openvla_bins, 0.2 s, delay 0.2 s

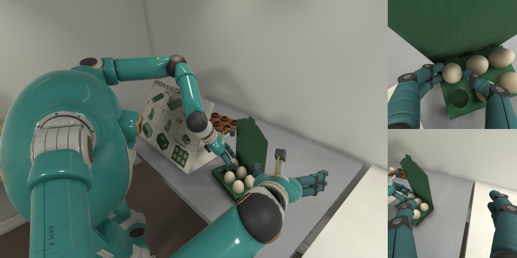R 222 103 541, 54 -13 83, 84 10 -53, 126, tips 0 -75 145, 12 74 147, -12 74 146. L 149 127 882, 59 64 48, 10 54 -84, 33, tips 0 27 146, 12 -23 147, -12 -25 147. Base. Camera 644, -6 -84 -54

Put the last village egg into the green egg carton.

128 128 128 128 128 128 255 128 128 128 128 128 128 128 128 128 127 122 124 128 128 128 77 128 128 128 128 128 128 128 128 128 128 128 128
